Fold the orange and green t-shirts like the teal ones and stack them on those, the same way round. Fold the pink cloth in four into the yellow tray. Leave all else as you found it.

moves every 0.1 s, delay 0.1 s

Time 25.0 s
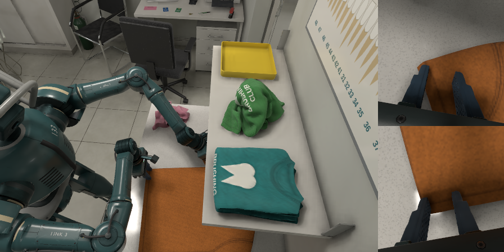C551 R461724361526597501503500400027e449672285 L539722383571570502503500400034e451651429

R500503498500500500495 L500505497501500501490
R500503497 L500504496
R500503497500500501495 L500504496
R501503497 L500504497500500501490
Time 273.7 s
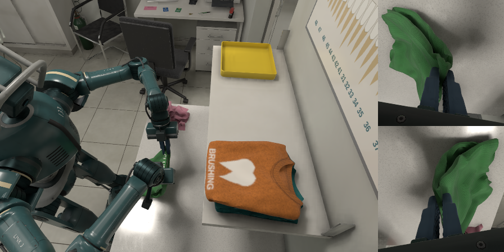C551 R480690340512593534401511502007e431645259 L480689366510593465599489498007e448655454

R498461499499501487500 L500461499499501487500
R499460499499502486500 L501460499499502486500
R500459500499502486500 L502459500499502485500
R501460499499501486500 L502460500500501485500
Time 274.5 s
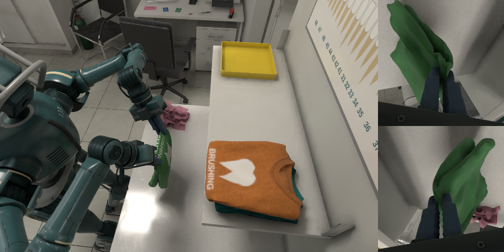C551 R479657340547582532412548505007e423631256 L480656366543582463588452495007e445640455

R507470499499501487500 L507470499499501487500
R509472499499501488500 L508472499499501488500
R510473500499500488500 L510473500499500488500
R510475500499500488500 L511475500500500489500
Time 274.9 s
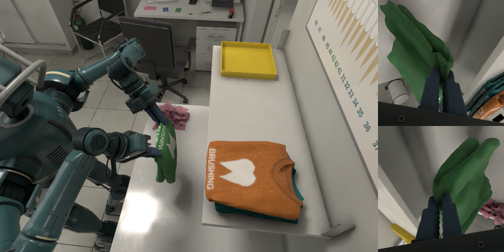C551 R482644339562573530423563506006e420626256 L483643365557572461577436495007e444635455

R509478499499501489500 L510477500500500490500
R509480498499501491500 L510480499499501490500
R509482499499501492500 L509483499499501491500
R508485499499500493500 L508486500499500493500e497494501
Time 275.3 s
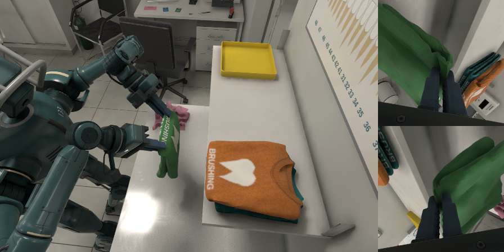C551 R486634339572563529433574505006e420624256 L487634365567563461567426495007e443632455

R505491499500500495500 L505491500500500496500
L502497500500500498500
hold
L500500501
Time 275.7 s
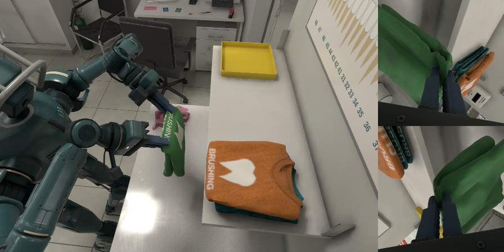C551 R488630339576558529438579505006e420624257 L489630365571558460562421495007e442630455

hold
hold
hold
R500500500
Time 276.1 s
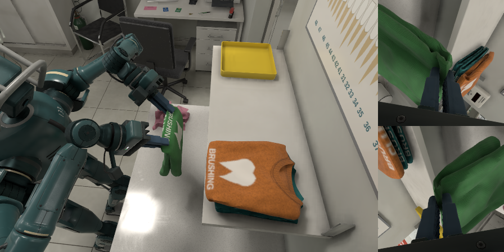C551 R488630339576558529438579505006e420624257 L489630365571558460561421495007e442630455

hold
hold
hold
hold
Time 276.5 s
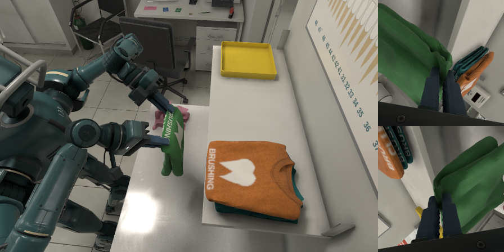C551 R488630339576558529438579505006e420624257 L489630365571558460562421495007e442630455

hold
hold
R500497500 L500497500
R500490500e498489500 L500491500e500491500
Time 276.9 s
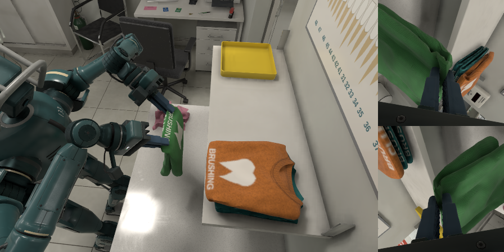C551 R488630339576558529438579505006e420624257 L489630365571558460562421495007e442630455

R499482500e498480500 L500482500e500482500
R499475500e499476500 L499475501e500476500
R500474499e500476501 L499473501e500476499
R501475499e500477501 L500475500e500476499
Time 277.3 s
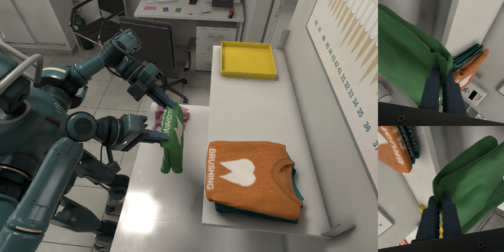C551 R488624339576558529439579505006e419617257 L489623365571558460561421495007e442624455

R500478500e500478500 L500478500e500478500
R499479500e500478500 L500479500e500478500
R500478500e500478500 L500478500e500478501
R500478499e500478500 L500478500e500478501
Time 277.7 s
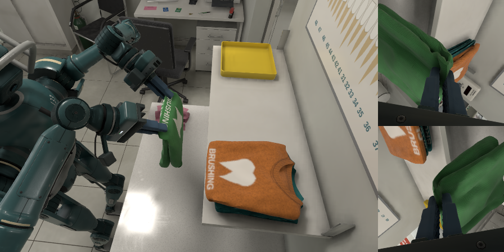C551 R488615339576558529438579505006e419607257 L489614365571558460562421495007e442614455

R500483500e500480499 L500483500e500480502
R500490500e500486498 L500490500e500487502
L500497501
hold
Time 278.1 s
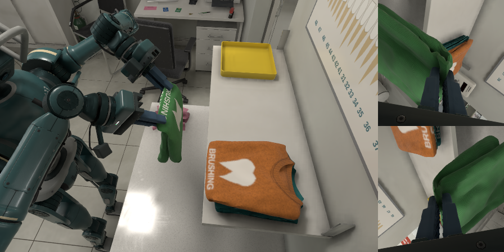C551 R488606339576558529438579505006e419599257 L489606365571558460561421495007e442606455

hold
hold
hold
B500498500
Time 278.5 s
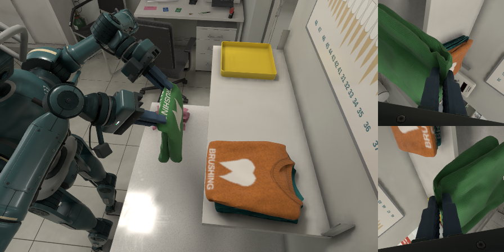C551 R488607339576558529438579505006e419599257 L489606365571558460562421495007e442606455

B500494500
B500488500
B500481500
B500474500
